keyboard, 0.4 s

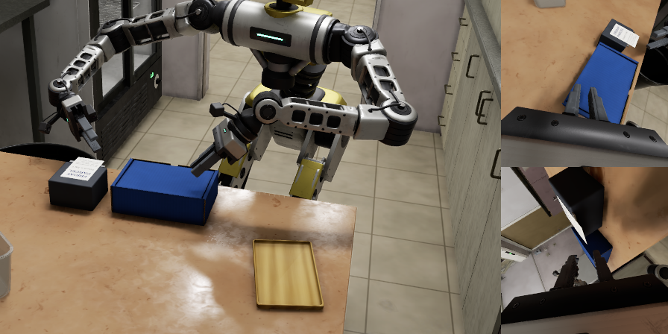R -339 772 1499, 57 27 -78, 8 92 37, 33. L -72 733 1324, -70 71 -10, -14 0 99, 16. Base. Camera 1518, 3 48 88, 100 -6 0

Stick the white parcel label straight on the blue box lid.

R> a8 f11 s39
